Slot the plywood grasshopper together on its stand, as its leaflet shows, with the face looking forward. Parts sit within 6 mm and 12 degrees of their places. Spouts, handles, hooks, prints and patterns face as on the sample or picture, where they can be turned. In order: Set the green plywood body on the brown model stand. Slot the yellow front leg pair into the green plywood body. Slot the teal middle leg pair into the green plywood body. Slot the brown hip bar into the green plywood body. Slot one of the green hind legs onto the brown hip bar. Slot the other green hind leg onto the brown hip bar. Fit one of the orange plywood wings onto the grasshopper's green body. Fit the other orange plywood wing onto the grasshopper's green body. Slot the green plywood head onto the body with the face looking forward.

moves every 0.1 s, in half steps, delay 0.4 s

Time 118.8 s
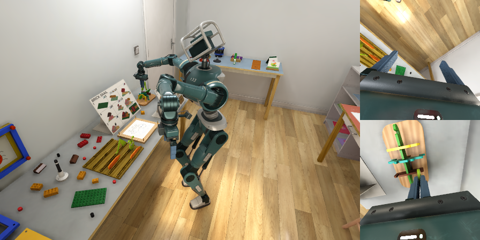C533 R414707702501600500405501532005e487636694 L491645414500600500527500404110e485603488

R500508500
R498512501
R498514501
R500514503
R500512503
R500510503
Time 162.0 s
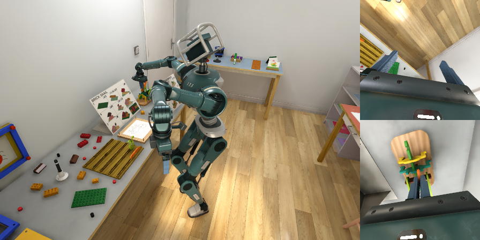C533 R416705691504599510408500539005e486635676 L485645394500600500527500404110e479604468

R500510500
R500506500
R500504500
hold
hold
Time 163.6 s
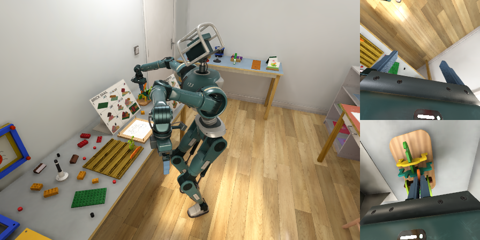C533 R415711691509599508408505539005e481636674 L485645394499600500527500404110e479604468

hold
R501512502
R501514502
R502514503499502498500
R502516503
hold
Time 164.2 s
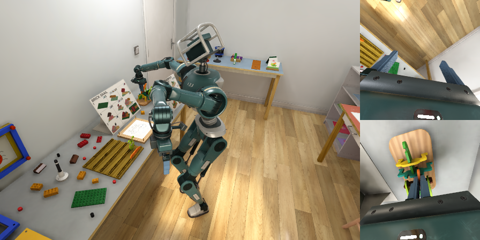C533 R415711691509599508408506539005e481637674 L485645394499600500527500404110e479604468

hold
hold
R501516502
R500518500
R500518500500500500500
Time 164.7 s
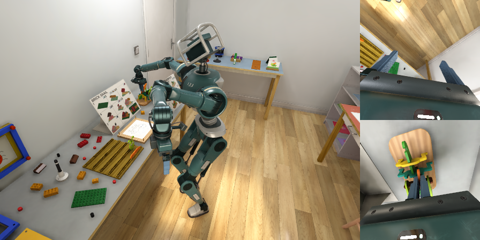C533 R415712691510599508408506540005e481637674 L486645394499600500527500404110e479604468

R500520500
R500522500
R500522500
R500526500
R501528502
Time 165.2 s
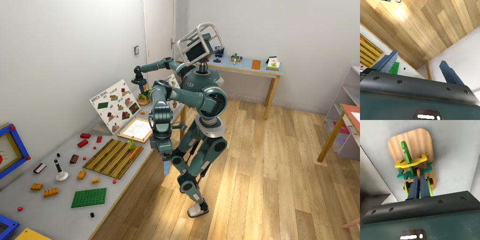C533 R415714691510599508408506540005e480637674 L485645394499600500527500404110e479604468

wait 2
R501524502500500500500
R500520500501500502500
R502512499502500503500
R502504499504498505500
R502500499502498506500
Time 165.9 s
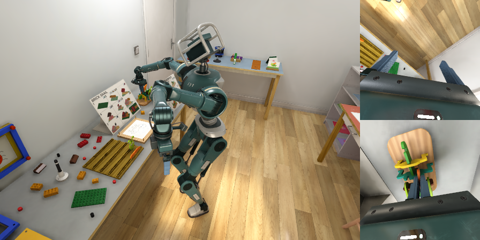C533 R415714691509599508408506540005e480637674 L486646394499600500527500404110e479604468

R502498499501500504511
hold
R500498500
hold
hold
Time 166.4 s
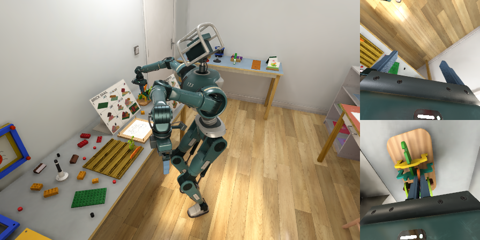C533 R415714691506599510408502539005e483637675 L485645394500600500527500404110e479604468

hold
R500494500
R500486500
R501474494
R502464486500498500508
R502456466
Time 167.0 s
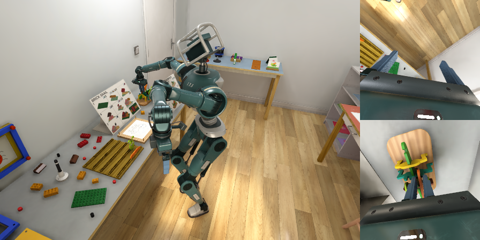C533 R415713691506599510408501540016e484636675 L485645394500600500527500404110e479604468

R505454446498500501500
R506460421
R508468402497500502500
R508474390496498501500
R512476387496498501500
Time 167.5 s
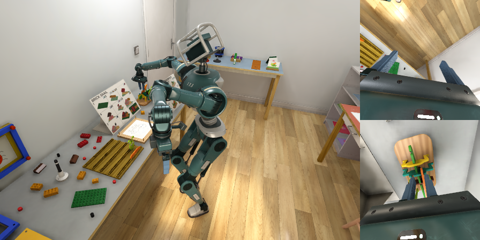C533 R416705686505599510408501539024e486635676 L485645394500600500527500404110e479604468

R512476385496498501500
R509476384496500501500
R509478384496500501500
R509478384496500501500
R510478386496498501500e460494482 Le500500500
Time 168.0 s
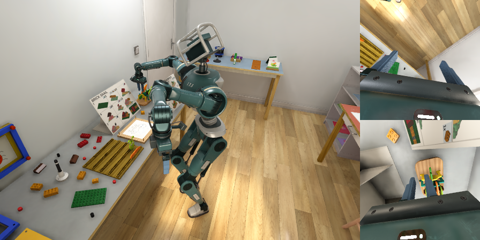C533 R418697660503600507408500538024e489634677 L485645394500600500527500404110e479604468

R509476387494498502500
R509476387
R510482386496500501500
R511488383496498501500
R511496383496498501500
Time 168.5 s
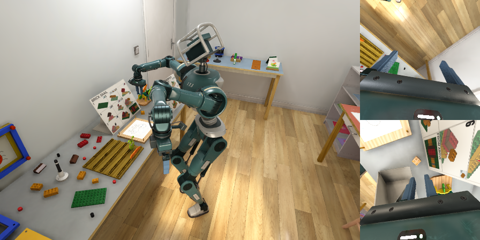C533 R421690630502600504407500537024e481634674 L485645394500600500527500404110e479604468

R509504384494500502500e435494446 Le500500500
R509512384494500502500
R510518386
R510524386496498501500
R508524385
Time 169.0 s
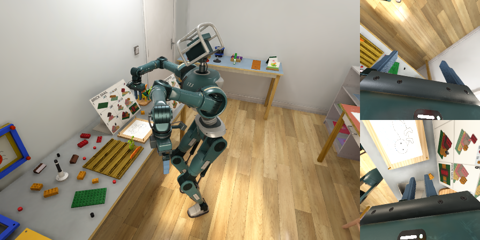C533 R424687599501600500407501536024e466633664 L485645394500600500527500404110e479604468

R509526387495498504500
R510526386495500504500e453510413
R510526386494500502500e459508406
R510526386
R510526386496498501500
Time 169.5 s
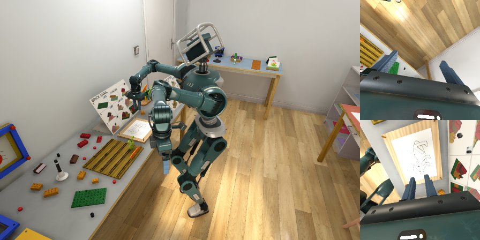C533 R426692570500600497407501536024e449634646 L485645394500600500527500404110e479604468

R510524386495498504500
R508524390495498504500
R508524400
R507520415496500501500
R507514438
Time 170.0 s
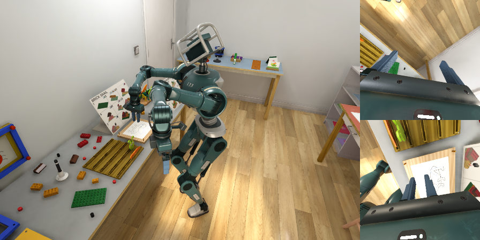C533 R429699540498600494406501535024e439638621 L485645394500600500527500404110e479604468

R503508460
R500504480
hold
hold
hold
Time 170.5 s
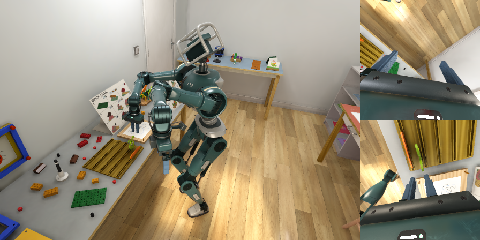C533 R431704518497600491406500534024e437642599 L485645394500600500527500404110e479604468

hold
B501501500
B504505500
B509513500
B514521500
B516524500
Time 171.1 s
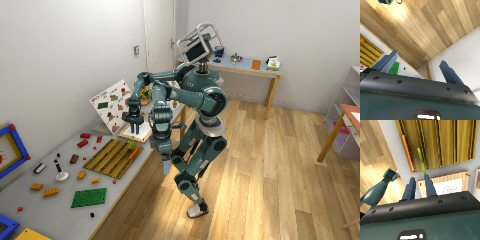C533 R431705516497600491406500534024e438642596 L485645394500600500527500404110e479604468

B514520499
B509511499
hold
hold
hold
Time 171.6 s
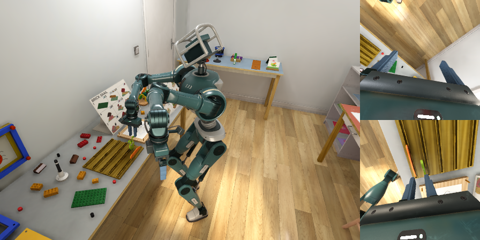C533 R429705508497600491406500534024e435642588 L482645386500600500527500404110e476604460

hold
hold
hold
R502500499
R501504492
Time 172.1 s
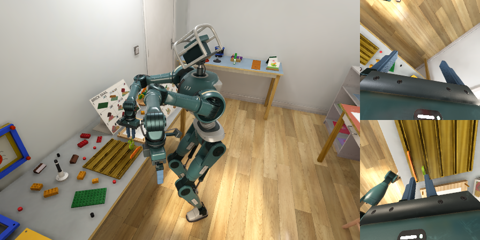C533 R427704505497600491406500535024e433642585 L481645383500600500527500404110e475604457

R505510479
R507516462
R510524450
R509532448
R508540454
R505550469498498501500
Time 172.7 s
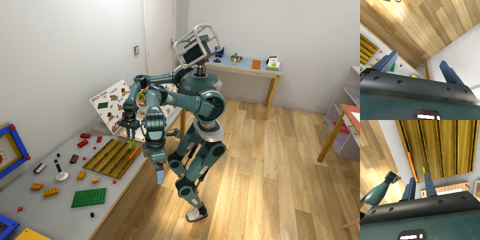C533 R427705503497600491406500535024e434643583 L481645383500600500527500404110e475604457

R504560485
R501560494
R502554499
R500540500
R500530500
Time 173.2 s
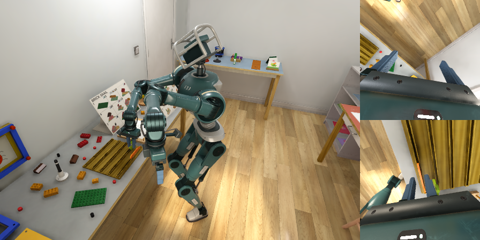C533 R430714492497600491406500534024e437648571 L481645383500600500527500404110e475604457

R500520500
R500512500
hold
hold
R500500500500500500476
